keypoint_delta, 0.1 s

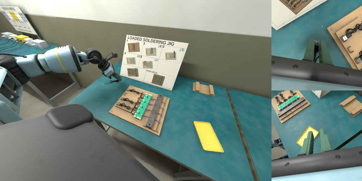R 441 230 141, -48 65 59, 78 0 63, 17. L -112 382 496, 51 84 19, 33 1 -94, 13. Base. Head 36 45. Camera 449, 0 71 70, 100 0 0

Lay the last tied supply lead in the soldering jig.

R500500500 L507495482491500532494501505 B500500500
